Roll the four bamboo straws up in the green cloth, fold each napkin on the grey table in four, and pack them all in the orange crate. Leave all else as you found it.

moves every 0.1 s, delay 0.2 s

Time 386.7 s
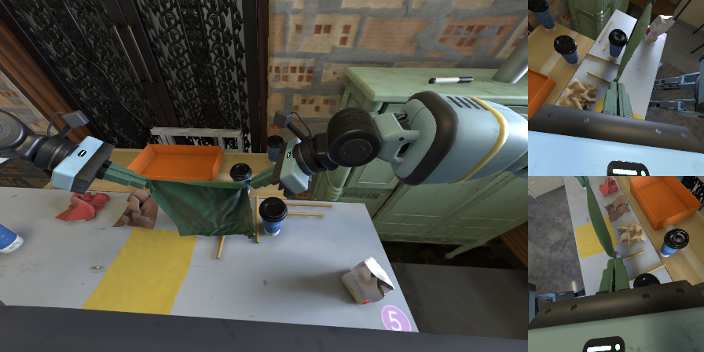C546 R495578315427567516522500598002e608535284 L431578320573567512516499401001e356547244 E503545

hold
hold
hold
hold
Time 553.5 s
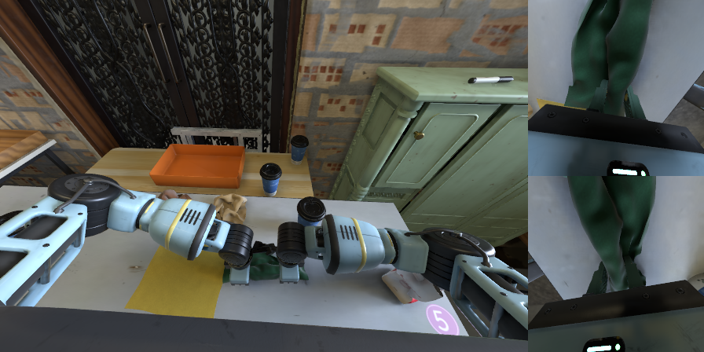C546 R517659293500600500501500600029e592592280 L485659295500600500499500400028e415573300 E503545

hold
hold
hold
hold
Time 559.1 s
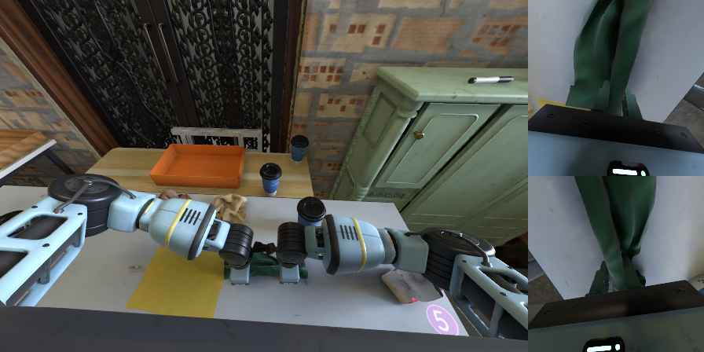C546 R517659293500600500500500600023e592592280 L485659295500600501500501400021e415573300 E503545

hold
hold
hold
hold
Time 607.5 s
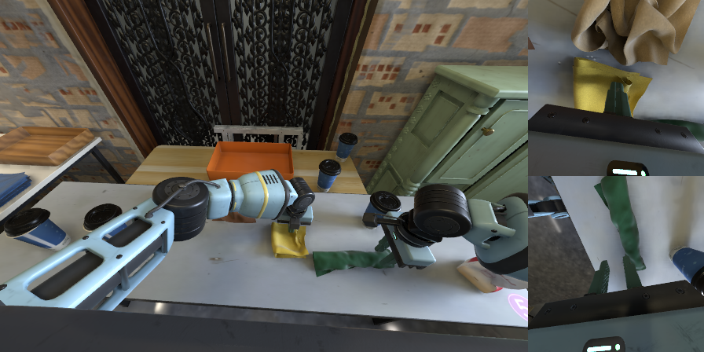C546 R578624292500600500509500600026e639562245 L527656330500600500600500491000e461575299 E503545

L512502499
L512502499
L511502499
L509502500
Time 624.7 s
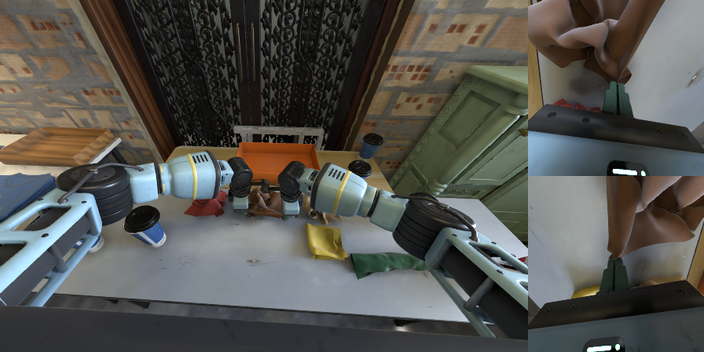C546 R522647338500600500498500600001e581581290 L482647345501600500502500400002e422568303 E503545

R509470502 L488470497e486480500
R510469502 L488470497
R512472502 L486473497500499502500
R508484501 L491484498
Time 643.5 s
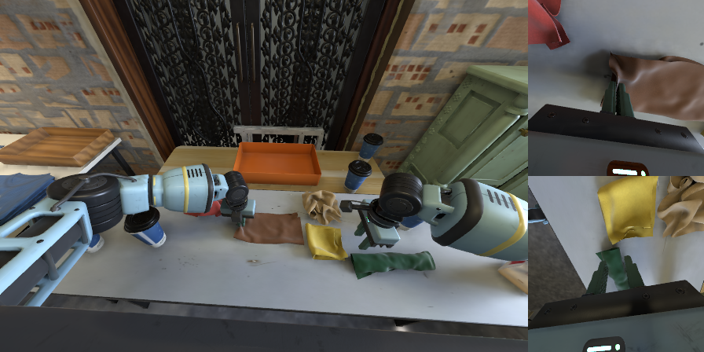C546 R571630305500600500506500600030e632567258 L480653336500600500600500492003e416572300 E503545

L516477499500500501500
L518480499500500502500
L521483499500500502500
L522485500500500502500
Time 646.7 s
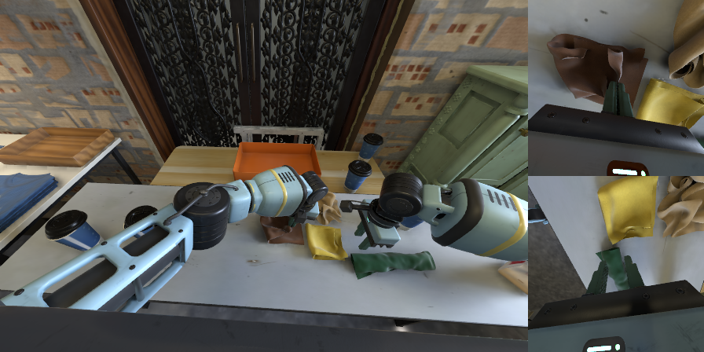C546 R571630305500600500506500600030e632567258 L527651333485599501598515492002e472574294 E503545

L494485501499500490500e465492515
L493485500499500490500e465494512
L486480500499500494500e466490511
L479476500e467487510
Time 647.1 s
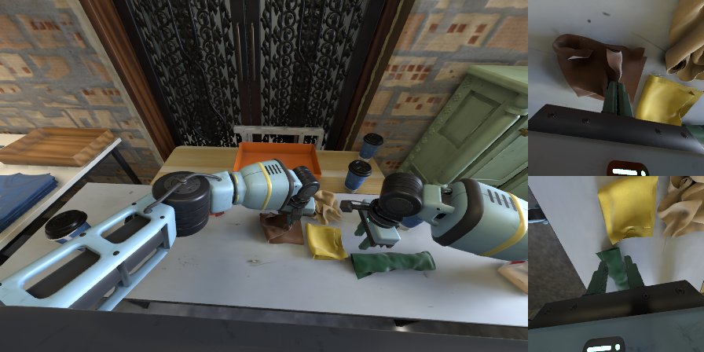C546 R571630305500600500506500600030e632567258 L526647333494600501599506491002e462571299 E503545

L473476502e467485509
L469481502
L467486502
L465490501
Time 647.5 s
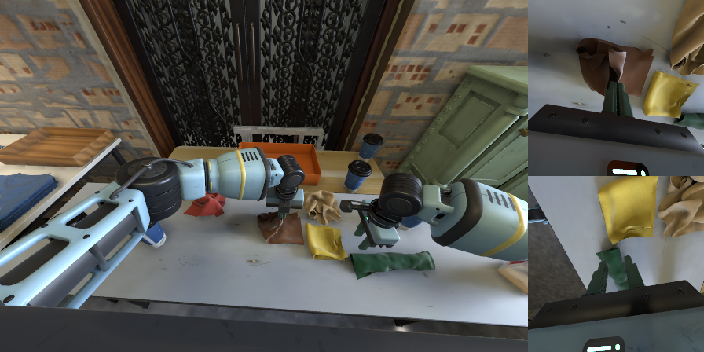C546 R571630305500600500506500600030e632567258 L515637334500600501600500491002e448566304 E503545

L464496501
L464502502
L465509502e469500496
L466514501e472501495
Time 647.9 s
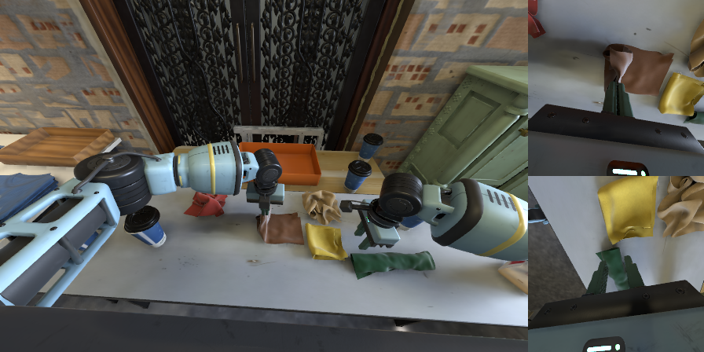C546 R571630305500600500506500600030e632567258 L500633335500600500600500491002e432563305 E503545

L469518501
L472523501
L476526501
L481526501
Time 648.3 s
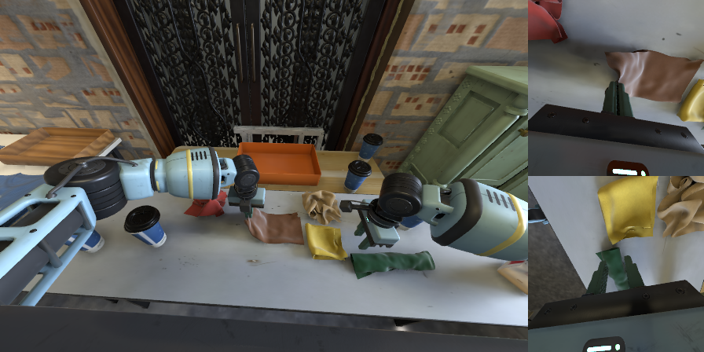C546 R571630305500600500506500600030e632567258 L488639336500600500600500491002e420565303 E503545

L487522501
L491518501
L492515501
L493514501
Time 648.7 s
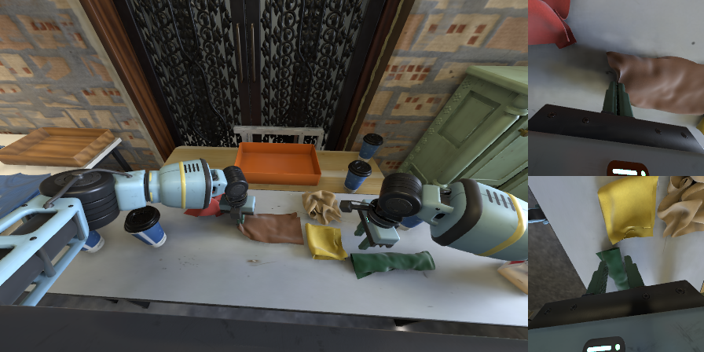C546 R571630305500600500506500600030e632567258 L479650336500600500600500491002e415570301 E503545

L495508501
L498503500
hold
hold
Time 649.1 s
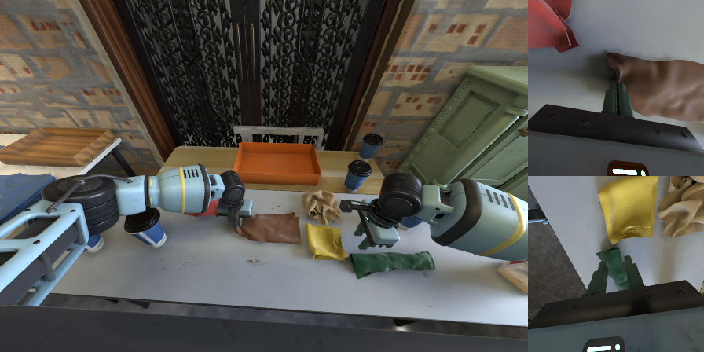C546 R571630305500600500506500600030e632567258 L476655337499600500600501491002e414573300 E503545

L501502500
L501505500
L502506500
L502505500500500499515
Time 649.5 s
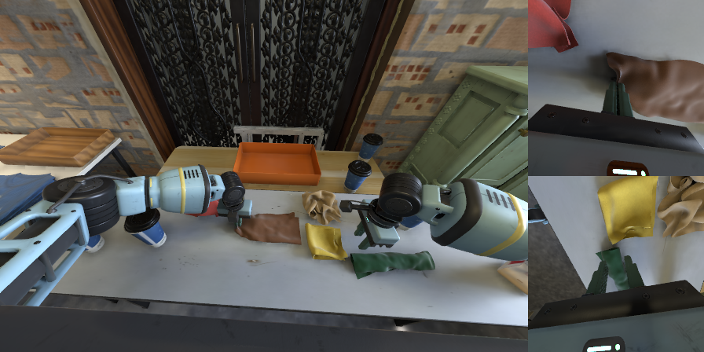C546 R571630305500600500506500600030e632567258 L476656337499600500600501491002e414573300 E503545

L500502500500500499509e501498501
L499500500500500500520e500497502
L499499501
L498499499
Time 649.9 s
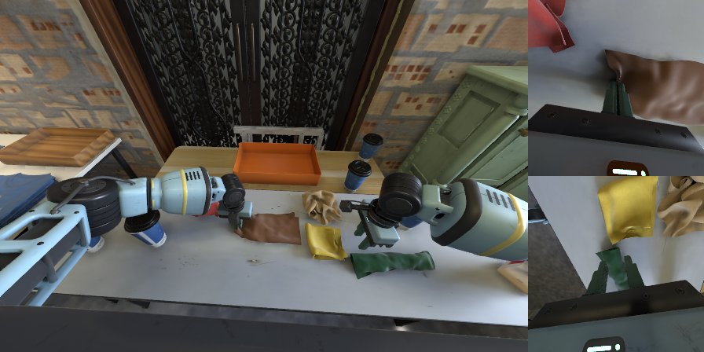C546 R571630305500600500506500600030e632567258 L477658337500600500600500491002e415574299 E503545

L495492499
L492487497
L489484497
L488482496500500500504
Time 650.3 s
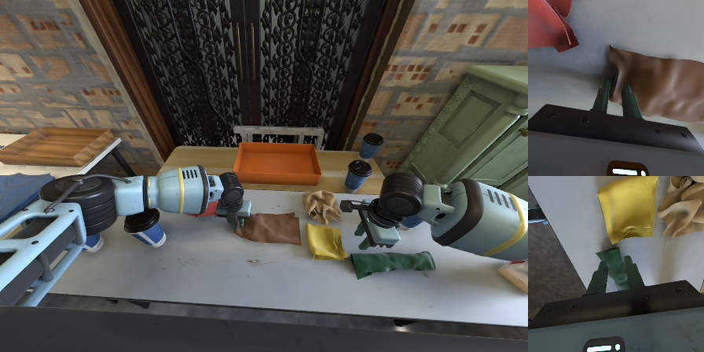C546 R571630305500600500506500600030e632567258 L476656336500600500600500491022e414572299 E503545

L482476490
L475469484500500500504
L471465481e464477487
L473468481e468478487
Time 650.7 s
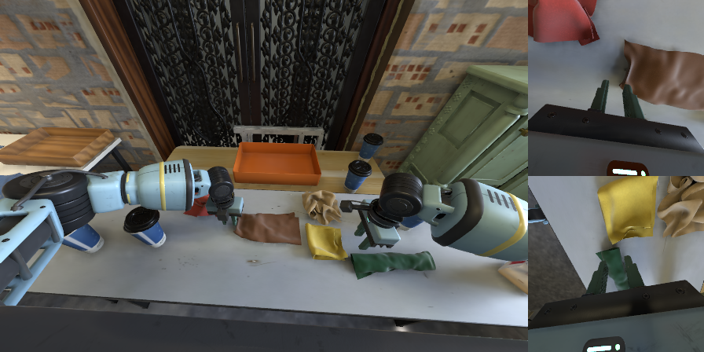C546 R571630305500600500506500600030e632567258 L470647334500600500600500491026e405568298 E503545

L484480488
L494494495
hold
hold
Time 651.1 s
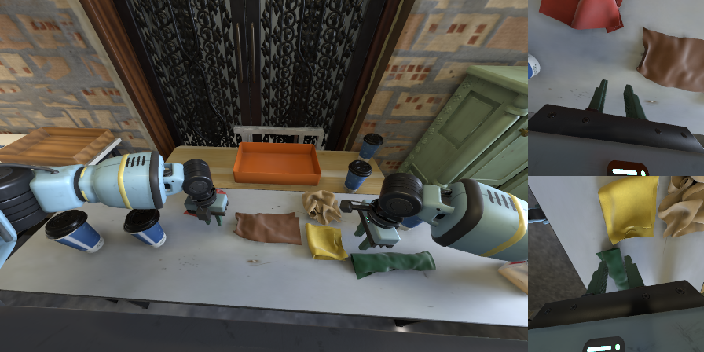C546 R571630305500600500506500600030e632567258 L460635327500600501600500491030e393560293 E503545

R491501508 L502501503499507500500
R482503517 L504502507499515500500
R478504521 L505503509500518500500
R479503520 L505502509500519500500
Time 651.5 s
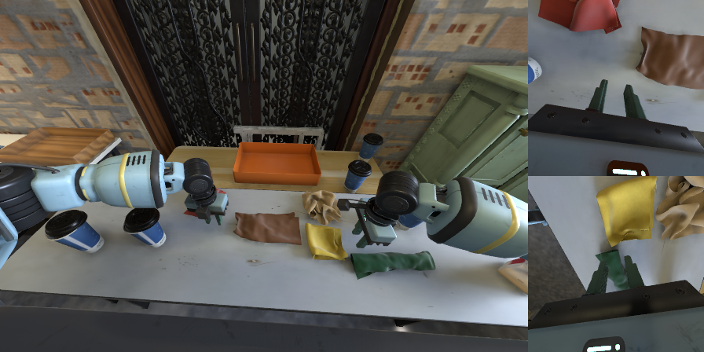C546 R569630308500600500506500600030e631568259 L460635328500600500599500484030e393560293 E503545

R479503519500499500500 L505501508500519500500
R479503519 L505501508500518500500
R478503520 L505502508500518500500
R478503520 L505502509501518500500
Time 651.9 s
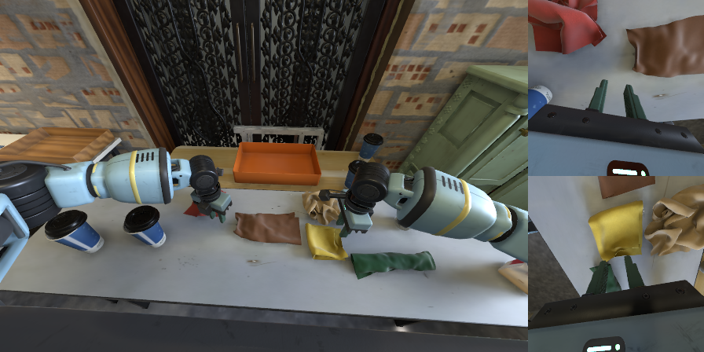C546 R560631316500600500505500600030e622571269 L462635331500600500590500457030e396560295 E503545

R479503520 L505502508501518500500e509496505
R479503520500500500496 L505502508500518500500e509497505
R479503520 L505501509500518500500
R479504519 L505502508500518500500
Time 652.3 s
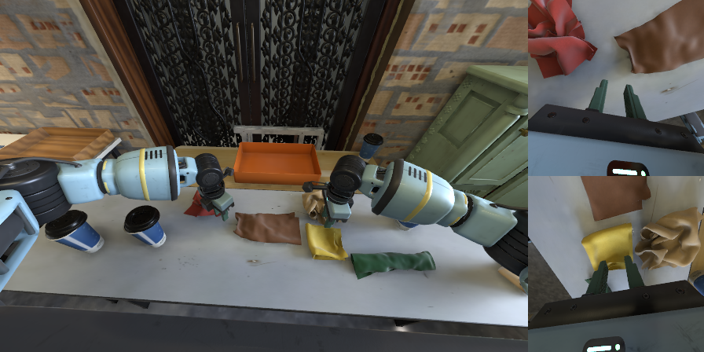C546 R551633325500600500505500600030e613573277 L464636335500600500575500434030e400560297 E503545

R479503519501499500500 L505501508500518500500
R479504519 L505502508500519500500
R482509517 L506506509500519500500
R486513514 L508510509500518500500
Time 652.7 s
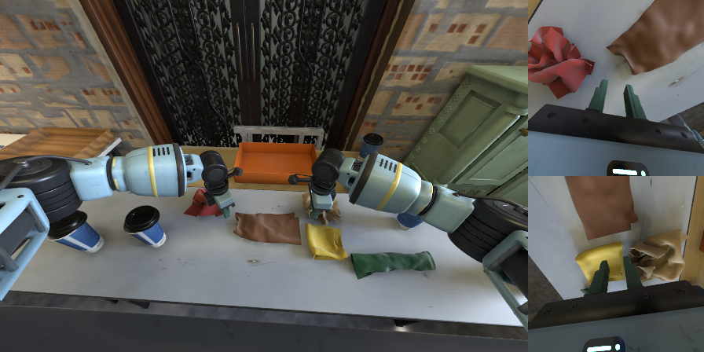C546 R541634334500600500504500600026e602574284 L466637338500600500555500416030e403560298 E503545

R488516512 L509512509500518500500
R488516513 L509512510501518500500
R488516513e480502506 L509512510501518500500e516504504
R488515513 L509512509500518500500e516504504
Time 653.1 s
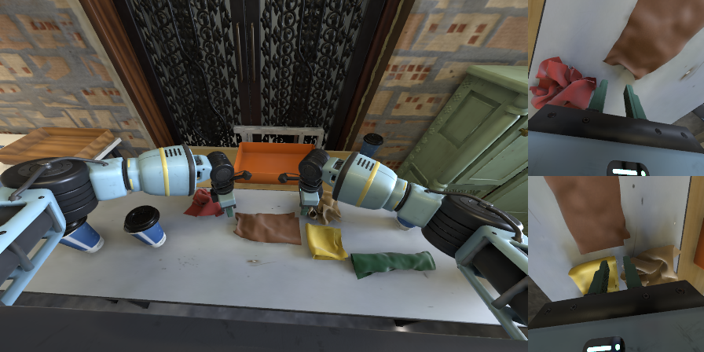C546 R535640340500600500504500600026e593576288 L470641342500600499529499404030e408563300 E503545

R488514513 L509512509500519500500e516505503
R489515511 L508512508500517500500
R493509508 L505506506501510500500
hold
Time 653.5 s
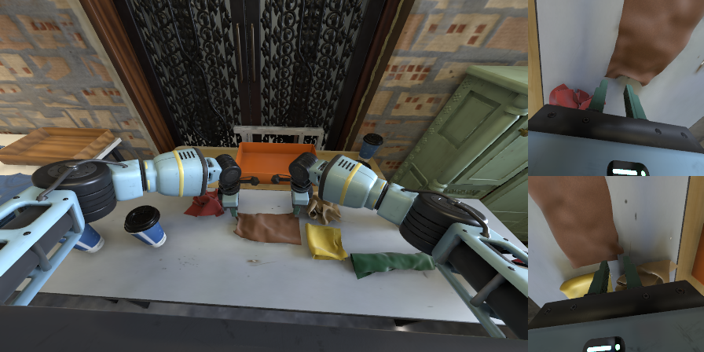C546 R530647346500600500504500600026e583578290 L474647346500600499502499400030e415565302 E503545

L500500500500501500500
hold
hold
R500513503498500500500 L500515501499500500500
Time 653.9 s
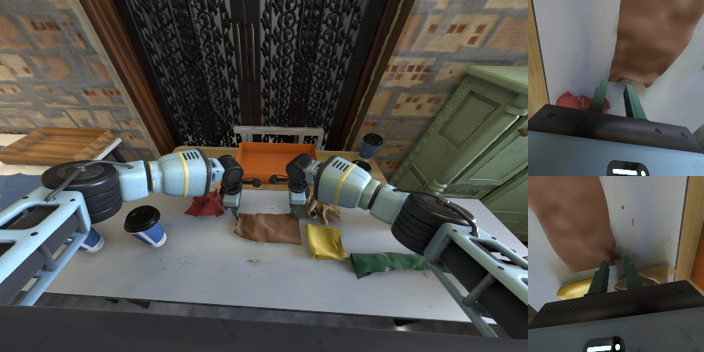C546 R529649347500600500504500600026e580579291 L474648347500600500495500400030e418566302 E503545

R500526504496500500500 L499528502498500500500
R499525502 L499526501
R500515502 L500513502
R500511500 L500508500
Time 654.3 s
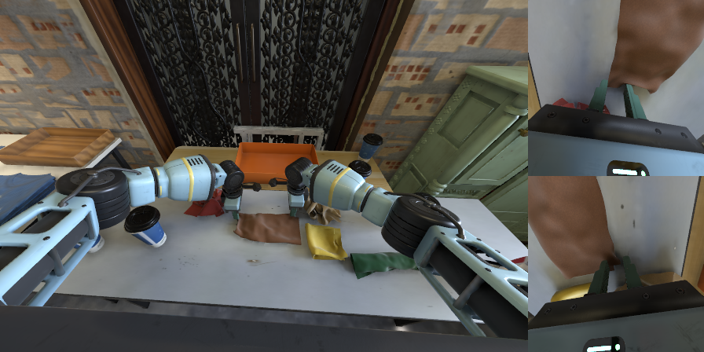C546 R529656348500600496504504600026e575581291 L474656348500600497495497400030e420570302 E503545

R500511499 L500509499
R500507500
hold
hold
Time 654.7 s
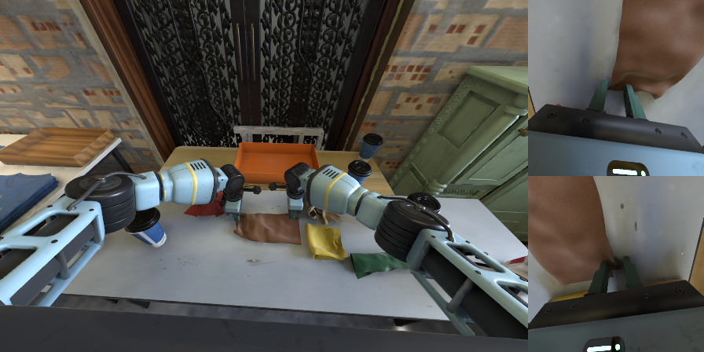C546 R529660348500600497504503600026e572584291 L474659348500600498496498400030e422573302 E503545

hold
R500502500500500500496 L500503499499500500493
R500502499500500500492 L500503498499500500490
R500502498 L500503496
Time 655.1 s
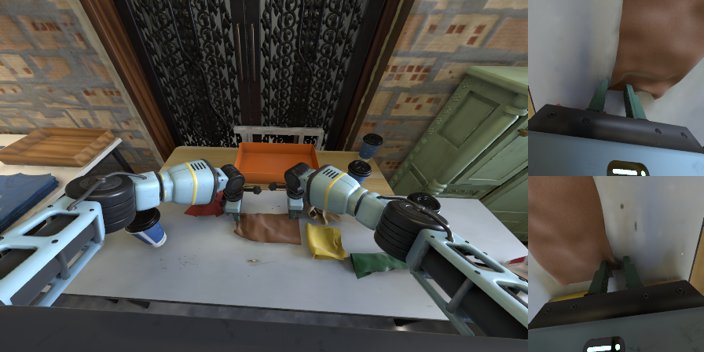C546 R529660348500600497504503600026e572584291 L474659348500600498496498400028e422573302 E503545

R501502498500500500495 L499503496499500500496
R501502498 L499503496
R500503498500500500497 L499503496500500500495
R500503497 L499503496
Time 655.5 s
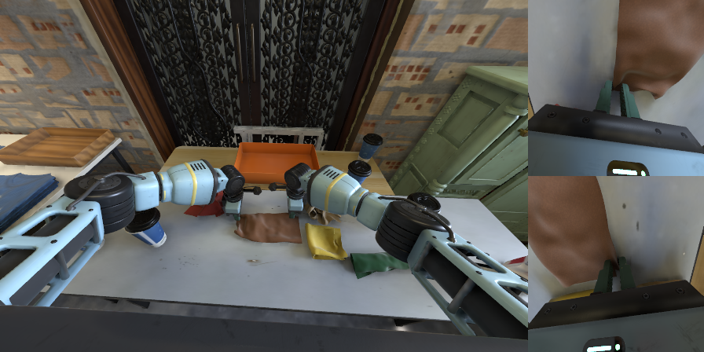C546 R529660348500600496504504600013e573584290 L475659348500600498495498400016e422573301 E503545

R500503497500501500497 L499503497499500500497
L499503497
R501503498500500500497 L500503497499500500497
R501503497 L499503496
